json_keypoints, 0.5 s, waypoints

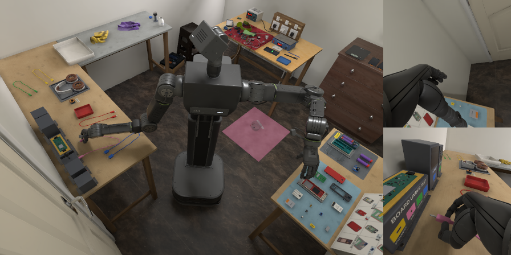R 137 -755 41, 29 -42 -86, -82 -57 0, 2, tips 15 28 90, 16 47 92, 6 38 53, -8 36 47, -18 35 43. L 393 410 344, 0 0 -100, -100 0 0, 81, tips 13 10 103, 18 -89 104, 3 -90 105, -11 -90 102, -24 -88 86. Base. Camera 898 -75 1213, -62 -1 -79, -6 100 4
{"right": {"points": [101.7, -704.2, 143.7, 145.7, -748.6, 40.7, 127.8, -761.0, 40.6], "thumb": [14.6, 28.2, 90.1], "index": [16.1, 47.1, 91.6], "middle": [5.7, 38.1, 52.9], "ring": [-8.5, 35.7, 46.9], "little": [-18.2, 35.0, 42.8]}, "left": {"points": [393.1, 410.3, 463.7, 342.6, 410.4, 343.8, 443.2, 410.1, 343.6], "thumb": [12.6, 10.4, 103.3], "index": [17.8, -89.0, 104.3], "middle": [3.4, -89.5, 105.2], "ring": [-10.6, -90.1, 102.1], "little": [-23.7, -87.9, 85.7]}, "base": [0.0, 0.0, 0.000]}

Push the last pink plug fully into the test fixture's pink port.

{"right": {"points": [97.5, -712.5, 159.4, 140.9, -753.0, 54.6, 125.0, -765.2, 54.6], "thumb": [15.4, 34.0, 87.4], "index": [16.9, 41.5, 88.8], "middle": [5.8, 38.2, 53.0], "ring": [-8.9, 35.2, 47.3], "little": [-17.7, 34.2, 43.5]}, "left": {"points": [393.2, 410.0, 463.8, 342.6, 410.1, 343.9, 443.2, 409.8, 343.6]}}
